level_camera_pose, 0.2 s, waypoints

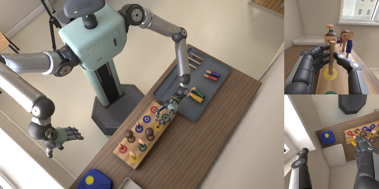R -404 992 249, 0 100 0, 77 0 64, 126, tips 0 -75 145, 23 74 147, 0 74 147, -23 74 147. L 19 1318 470, -63 3 -77, -77 5 63, 8, tips 0 13 145, 23 -13 146, 0 -12 147, -23 -12 146. Base. Camera 1454, -6 90 44, 100 6 0
R399748312500600500577500564126t500500500i500500500m500500500r500500500 L505829368437503423423505563008t500500500i500500500m500500500r500500500 B500500500

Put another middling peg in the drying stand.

L503830366439501421421502561000t500489495i500505498m500506497r500505498
